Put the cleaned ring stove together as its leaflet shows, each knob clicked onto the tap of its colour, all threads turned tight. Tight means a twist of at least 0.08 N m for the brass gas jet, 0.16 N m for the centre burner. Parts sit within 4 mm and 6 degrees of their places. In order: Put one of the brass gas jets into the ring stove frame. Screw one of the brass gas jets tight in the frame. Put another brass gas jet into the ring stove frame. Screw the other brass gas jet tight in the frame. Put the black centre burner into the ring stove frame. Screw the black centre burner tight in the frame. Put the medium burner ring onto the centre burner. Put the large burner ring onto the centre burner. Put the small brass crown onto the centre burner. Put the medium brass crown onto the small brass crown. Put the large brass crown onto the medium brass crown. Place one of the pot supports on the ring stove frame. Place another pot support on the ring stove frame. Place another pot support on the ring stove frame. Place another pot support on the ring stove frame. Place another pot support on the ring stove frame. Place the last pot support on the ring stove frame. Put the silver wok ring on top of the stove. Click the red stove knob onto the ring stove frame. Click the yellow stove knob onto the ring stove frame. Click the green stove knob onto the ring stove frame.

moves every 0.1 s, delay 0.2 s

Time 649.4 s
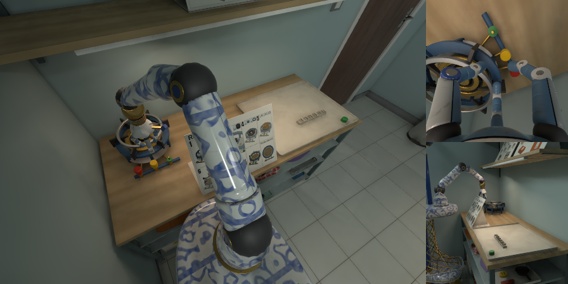C552 R433654374500600500446500416045t500470646i526515646m474515647e492556331

R522506546
R533507535
R541508524
R543509512
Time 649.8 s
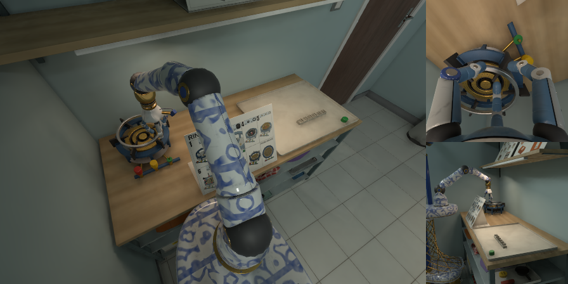C552 R442656392500600499446500416045t500470646i526515646m474515647e496563339

R539512504
R529516500
R518519500
R508518500
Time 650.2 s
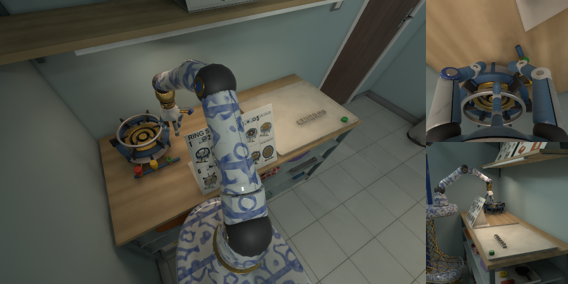C552 R458661395500600500446500416045t500470646i526515646m474515647e504561340

R502514499
R500508499
hold
hold
